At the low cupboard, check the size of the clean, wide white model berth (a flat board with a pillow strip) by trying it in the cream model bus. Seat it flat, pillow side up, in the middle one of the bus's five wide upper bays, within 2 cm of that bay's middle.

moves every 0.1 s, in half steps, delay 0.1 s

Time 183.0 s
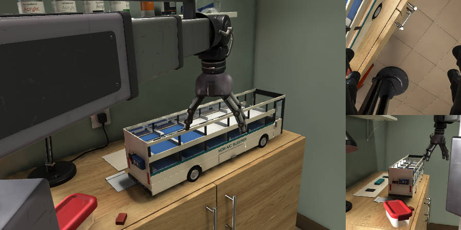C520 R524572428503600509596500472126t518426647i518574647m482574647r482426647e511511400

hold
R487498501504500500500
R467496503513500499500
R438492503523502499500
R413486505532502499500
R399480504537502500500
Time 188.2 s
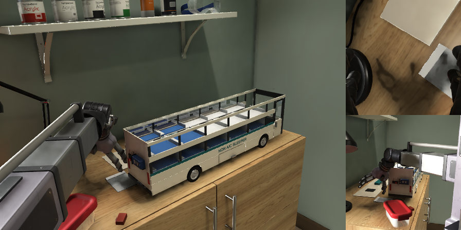C520 R433615470484581556589536473126t518426647i518574647m482574647r482426647e443566411

R500500500
hold
hold
R500508500493500499500
R500516500486502497500
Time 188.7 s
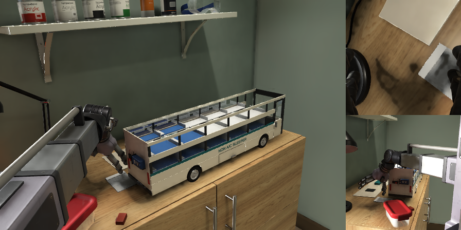C520 R433616470484582555589536473126t518426647i518574647m482574647r482426647e442566412

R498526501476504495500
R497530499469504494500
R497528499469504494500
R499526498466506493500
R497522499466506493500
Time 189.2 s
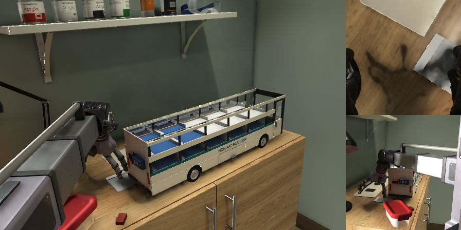C520 R433623469490593535590524463126t518426647i518574647m482574647r482426647e439566424

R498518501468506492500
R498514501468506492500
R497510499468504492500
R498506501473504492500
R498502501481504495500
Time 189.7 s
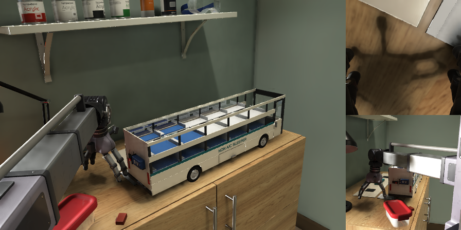C520 R432627468498600506589505454126t518426647i518574647m482574647r482426647e434566441

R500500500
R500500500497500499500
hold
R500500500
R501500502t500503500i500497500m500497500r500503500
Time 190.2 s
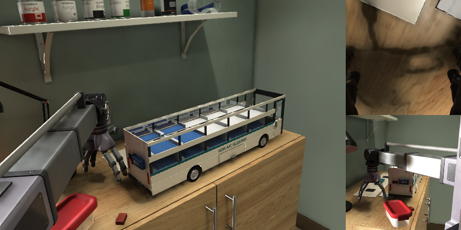C520 R432627468500600500588500453126t518426647i518574647m482574647r482426647e433566443

R502500514501498502500t500508500i500492500m500492500r500508500
R508500529502498504500t500508501i500495501m500495501r500505501
R527500543502496506500t500512503i500482504m500482504r500518504
R546500548503492507500t500501499i500498499m500498499r500502499
R558500545504492509500t500500499i500499499m500499499r500501499
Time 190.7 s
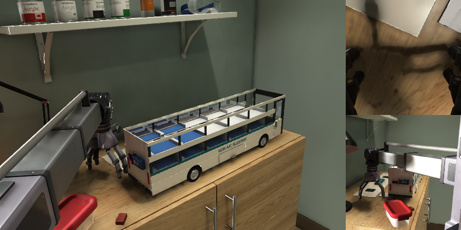C520 R436627475497600501589503455108t518437649i518562649m482562649r482438649e440566450

R562498539506492508500t500498498i500503497m500503497r500497497
R552498530505494507500t500503501i500495501m500495501r500505501
R539498520504496505500t500516502i500475502m500475502r500525502
R519500509t500501500i500501500m500501500r500499500
R505500502500498500500i500507498m500507498r500493498
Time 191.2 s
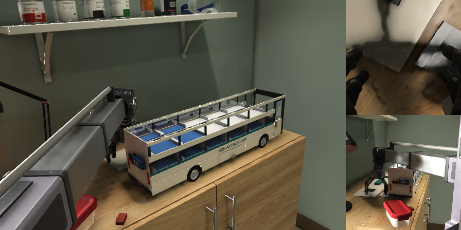C520 R449627483490599504591510460099t518441648i518556648m482556648r482444648e453566455

R500500500t500492498
hold
hold
hold
R500504500
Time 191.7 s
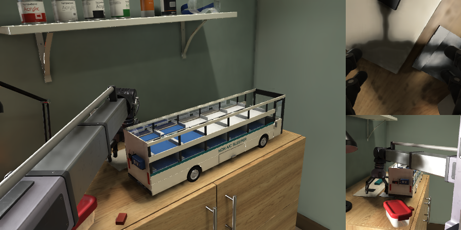C520 R449627483490599504592510461109t518438647i518563647m482563647r482437647e454566456

R500506500
R500506500
R500508500
R500508500
R500508500
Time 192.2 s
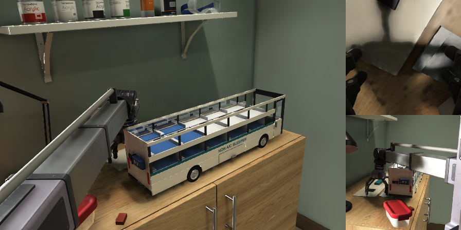C520 R449629483490599504592510461109t518438647i518563647m482563647r482437647e453568456

R500508500
R500506500
R500500500
hold
hold
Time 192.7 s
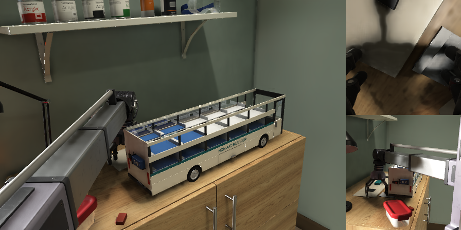C520 R449629483492600504592509461109t518438647i518563646m482563646r482437647e453568456

hold
hold
R491500495m500500501
R482500488
R472500479
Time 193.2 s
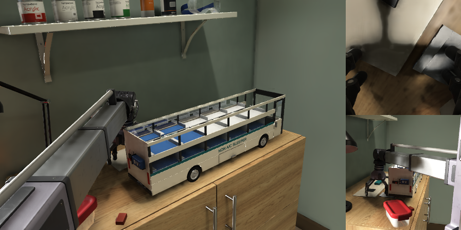C520 R448629483491600504592510461110t518437647i518564646m482565646r482437647e453568456

R465500474m500497501
R461500471m500496501
R459500470m500495501
R459498470m500498500
R461498469i500498501
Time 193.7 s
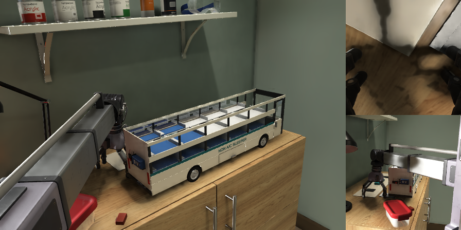C520 R439629475491600504592510461111t518437646i518564646m482562647r482437647e445568449

R463500470m500501499
R464500467i500499500
R466500467m500501500
R468500466
R467500464i500501500
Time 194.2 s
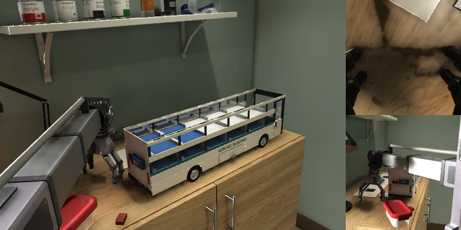C520 R429629467491599504591510461109t518437647i518562647m482563647r482437647e436568440

R471500462
R475500461
R477500462
R483500466
R490500476
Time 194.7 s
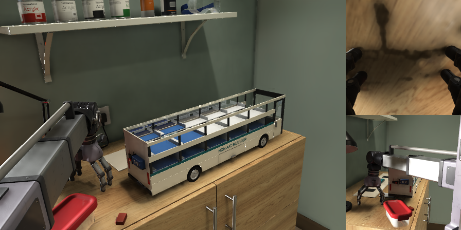C520 R422629456491599504592510461110t518437647i518563647m482563647r482437647e429568428

R495500489
hold
R500500500
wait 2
R500494500
R500488500e500488500
R500488500e500488500
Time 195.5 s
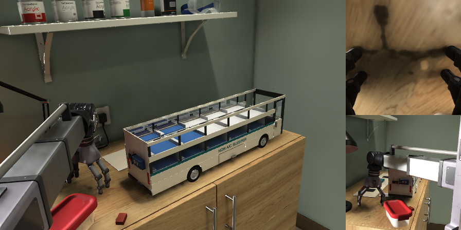C520 R421628454490599504591510461110t518437647i518563647m482563647r482437647e428567426

hold
hold
R500500500
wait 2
R511500515500498500500t500495500i500504500m500504500r500495500
R525500533500494500500t500490500i500510500m500510500r500490500
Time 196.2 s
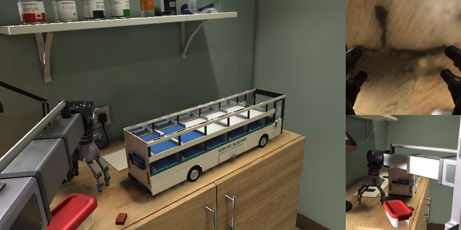C520 R421627454490599504592510461110t518437647i518563647m482563647r482437647e429566428

R539500555500492500500t500492501i500510500m500510500r500490500
R547500569499490498500t500494500
R553500573499490498500
R558500571499490498500
R562500565499488498500
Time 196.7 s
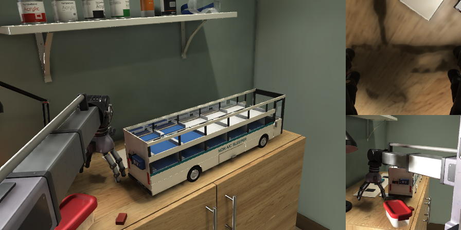C520 R433627471491600503594510469126t518426647i518574647m482574647r482426646e440566446

R566500557501488497500
R559500542502492499500
R544498527500494500500
R523498512
R506500504
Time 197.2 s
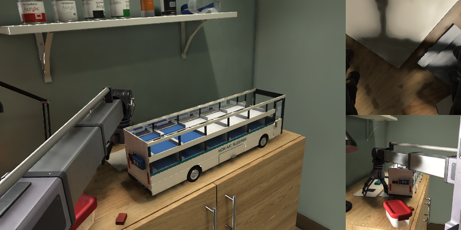C520 R448627482491600502597509477126t518426647i518574647m482574647r482426646e452566456

hold
R500500500
hold
R500502500
R500504500
R500506500
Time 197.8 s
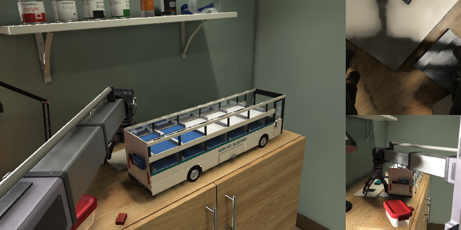C520 R448628482491600502597509477126t518426647i518574647m482574647r482426646e452566456

R500506500
R500508500
R500508500
R500508500
R500508500
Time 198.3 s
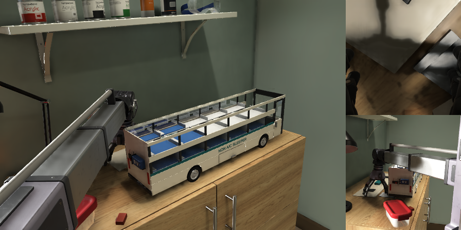C520 R448629482491600502597509477126t518426647i518574647m482574647r482426646e452568456

R500506500
R501498502
hold
R502498499i500499500m500499500
Rm500499500
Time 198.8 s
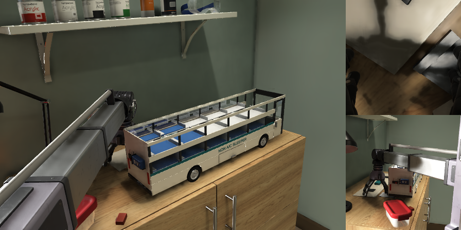C520 R448630483492600502597508477126t518426647i518574646m482574647r482426646e451568456

Ri500499500
R497500497
R491500493i500499501
R482500488
R475500482
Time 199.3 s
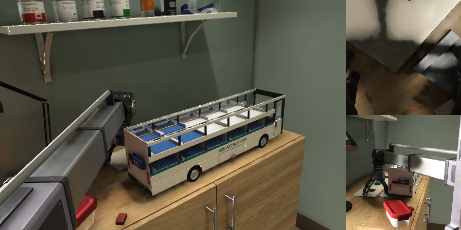C520 R447630482492600502597508477126t518426647i518574646m482574646r482426646e451568456

R471500478m500499501
R471500478
R472500479
R480500484m500498501
R487500490
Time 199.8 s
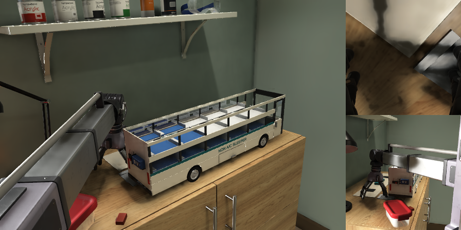C520 R439630476492600502597508477126t518426647i518574647m482575647r482426646e444568449

Ri500498500
hold
hold
R491500495
R483500486m500498500
R473500477i500499501
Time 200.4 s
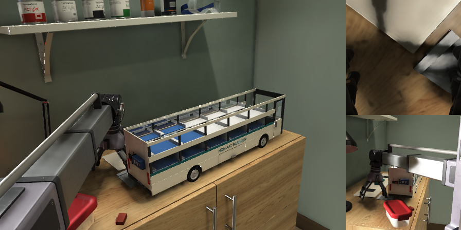C520 R437630474492600502597508477126t518426647i518574646m482574647r482426646e441568448

R469500472
R466500467
R465500465
R467500464
R471500462
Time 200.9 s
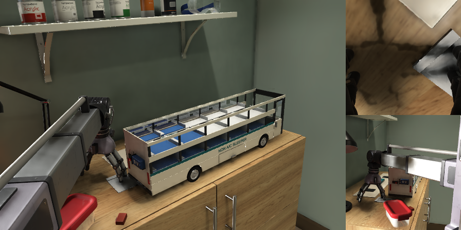C520 R429630466492600502597508477126t518426647i518574647m482573646r482426646e434568439

R476500460
R477500457
R482500458m500500501
R486500456
R491500463
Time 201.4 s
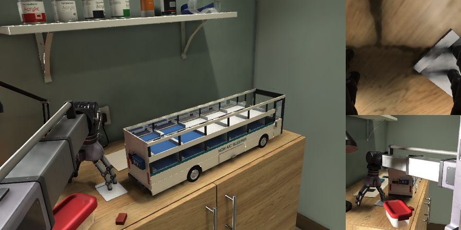C520 R423630456492600502597508477126t518426647i518574647m482573647r482426646e429568430

R495500474
R497500488m500499500
R498500496
hold
hold
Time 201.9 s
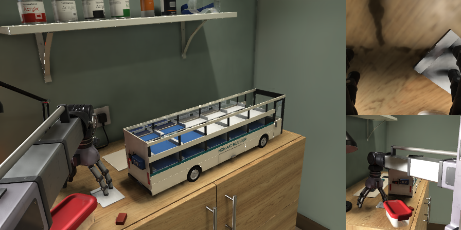C520 R422630450492600502597508477126t518426647i518574647m482574647r482426646e428568424

R500498500
R500492500
R500488500i500499500
Ri500501500
Rm500501500
hold
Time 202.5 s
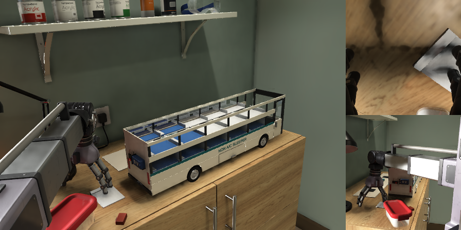C520 R422628450491600502597509477126t518426647i518574647m482574647r482426646e428567424

hold
R506500498500492500500t500502500i500497500m500497500r500503500
R511500495501484497500t500508500i500492500m500491500r500508500
R517500493501476497500t500512500i500488500m500488500r500512500
R520500491501470497500t500511500i500490500m500489500r500511500
R525500492503466497500t500508500i500490500m500490500r500511500
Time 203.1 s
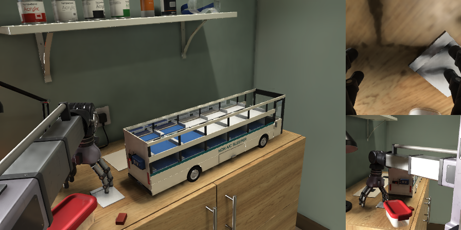C520 R424628449492600502599508487116t518434647i518566647m482566647r482434647e430567423

R522500491503466497500t500506500i500490500m500490500r500510500
R522500491500466496500t500505500m500496500r500504500
R522500491500466496500t500505500i500497500m500497500r500504500
R522500491501466497500t500501500i500501500m500500499r500501500
R522500491501466497500t500503501i500489500m500487500r500514500
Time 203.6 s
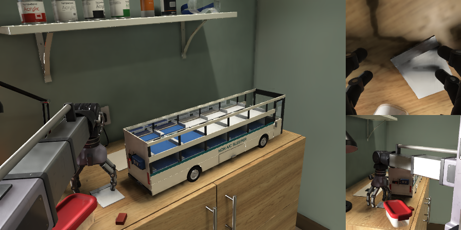C520 R431628446495600501597504523092t518446647i518554647m482555647r482446647e435567420

R524500490500466496500t500499500i500500499m500499500r500502500
R524500490500466496500t500501500i500499500m500497500r500502500
R522500491500466496500t500502499i500503499m500504499r500495499
R520500491499468498500m500502500r500497500
R517500493499474498500m500502500
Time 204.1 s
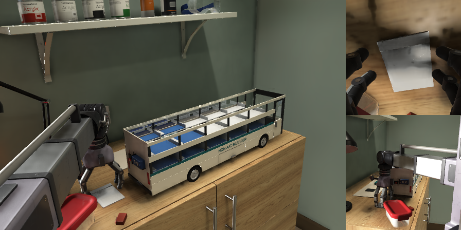C520 R436628444498600501587501550089t518447647i518552647m482550647r482450647e438567419

R513500495499482498500
R507500497499490498500
hold
hold
hold
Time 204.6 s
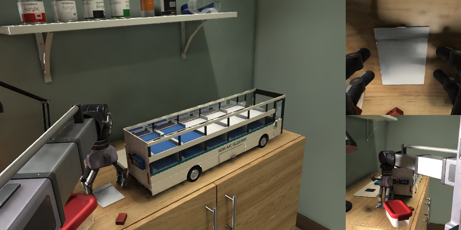C520 R439628443499600500578501562087t518448647i518552646m482552647r482448647e440567418

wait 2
R500504500
R500506500
R500508500
R500508500
R500508500
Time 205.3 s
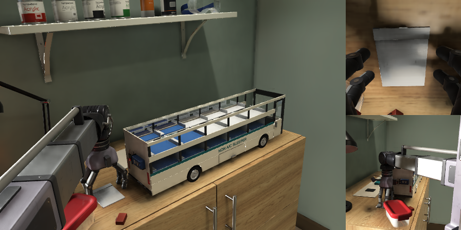C520 R439630443499600500578501562087t518448647i518552646m482552647r482448647e440568418

R500508500
R500508500
R500508500
R500506500
R500500500
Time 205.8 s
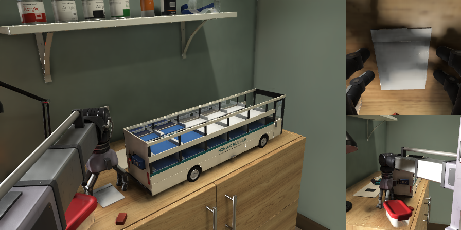C520 R439631443500600500578500562087t518448647i518552646m482553646r482448646e439570418

hold
hold
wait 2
Rt500504500i500496500m500496500r500503500
Rt500505500i500494500m500495500r500504500
Rt500505500
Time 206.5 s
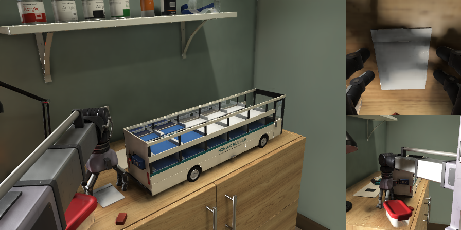C520 R439631443500600500578500562086t518449647i518551646m482552646r482448647e439570418

Ri500494500m500494500r500505500
Ri500494500m500494500r500505500
Rt500501500i500494500m500494500r500505500
Rt500502500i500495500m500494500r500505500
Ri500495500m500494500r500505500
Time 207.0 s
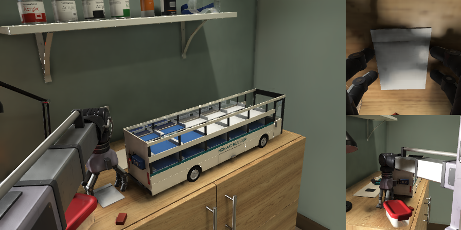C520 R439631443500600500578501562073t518454647i518543646m482546646r482454647e439570418

Rt500503500i500495500m500494500r500505500
Rt500505500i500495500m500495500r500505500
Rt500505500m500495500r500505500
Rt500501500i500500501m500495500r500501500
Rt500499500
Rt500505500i500493500m500493500r500507500
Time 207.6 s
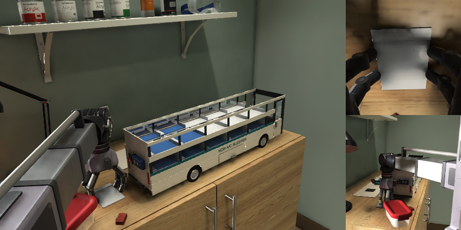C520 R439631443500600500578500562066t518457647i518539647m482539646r482457647e440570418

Rt500508499i500490499m500491499r500510499
Ri500489499m500490499r500511499
Rt500509499i500488498m500488499r500513499
Rt500509499i500487498m500488499r500514499
Rt500509499i500486498m500486498r500515498
Ri500485498m500485498r500517498
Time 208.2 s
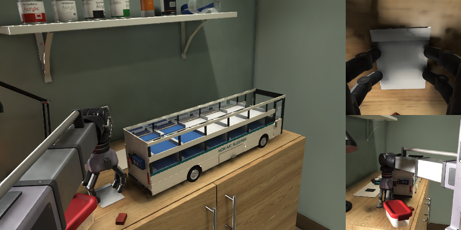C520 R439631443500600500578500562056t518463646i518535646m482535646r482461646e439570418

Rt500510498i500483497m500484497r500518497
R501500502t500511498i500482497m500483497r500520497
R501496502t500513498i500480496m500481496r500521496
R500486500i500479496m500480496r500523496e502484499
R500472500t500514498i500478495m500478496r500524496e502474499
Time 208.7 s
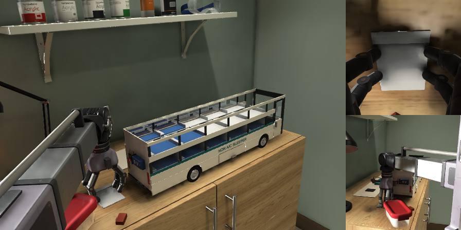C520 R439630443499600500578501562056t518463646i518535646m482535646r482461646e439568418

R500462500t500515497i500476494m500477495r500525495e500462500
R500456500t500516496i500475493m500475494r500527494e500458500
R500446500t500517496i500474493m500474493r500528493e500454500
R500442500e500456500
R500442500e500456500
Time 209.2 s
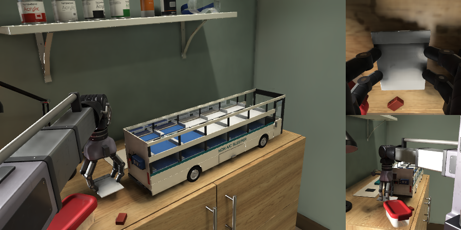C520 R439618443499600500578501562055t518464646i518535646m482535646r482461647e440557418

R500444500e500456500
R500442500e500456500
R500442500e500456500
R500442500e500456500
R500442500e500456500
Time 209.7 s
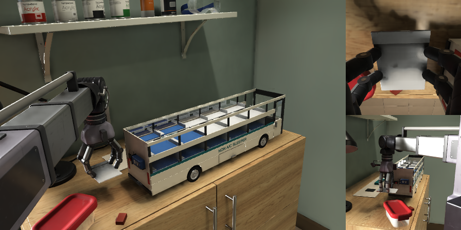C520 R439606443499600500578501562055t518464646i518535646m482535646r482461647e440544418

R500440500e500456500
R500442500e500456500
R500444500e500456500
R500442500e500456500
R500442500e500456500
